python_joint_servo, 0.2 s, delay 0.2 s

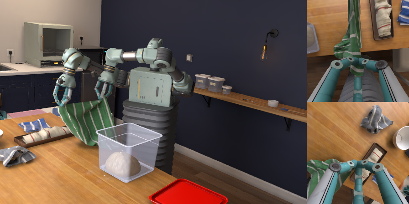R joints 120 37 -110 76 -115 107 -70, 614 -309 1139, 23 -13 -96, -34 -94 4, 0, tips 0 -9 146, 4 1 143, -6 6 145. L joints 126 -10 -95 87 -96 89 -24, 401 -190 1141, 24 -13 -96, -8 -99 11, 0, tips 0 9 144, 6 0 143, -8 -4 144. Torso joints 365. Base. Camera 1930 513 1579, -94 -25 -25, -28 96 9
right.servo_j([2.090, 0.645, -1.913, 1.318, -2.013, 1.871, -1.218])
right.gripper.move(0.000)
right.move_thumb(0.000, -0.009, 0.146)
right.move_index(0.004, 0.001, 0.143)
right.move_middle(-0.006, 0.006, 0.145)
left.servo_j([2.191, -0.179, -1.655, 1.526, -1.674, 1.562, -0.417])
left.gripper.move(0.000)
left.move_thumb(0.000, 0.009, 0.144)
left.move_index(0.006, 0.000, 0.143)
left.move_middle(-0.008, -0.004, 0.144)
torso.move(0.365)
base.move(0.000, 0.000, 0.000)

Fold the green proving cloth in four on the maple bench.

right.servo_j([2.174, 0.540, -1.944, 1.134, -1.974, 1.974, -1.359])
right.move_thumb(0.000, 0.000, 0.141)
right.move_index(-0.004, -0.002, 0.139)
right.move_middle(0.003, -0.002, 0.138)
left.servo_j([2.284, -0.168, -1.632, 1.378, -1.584, 1.693, -0.657])
left.move_thumb(0.000, 0.001, 0.140)
left.move_index(-0.005, 0.003, 0.137)
left.move_middle(0.003, 0.001, 0.137)
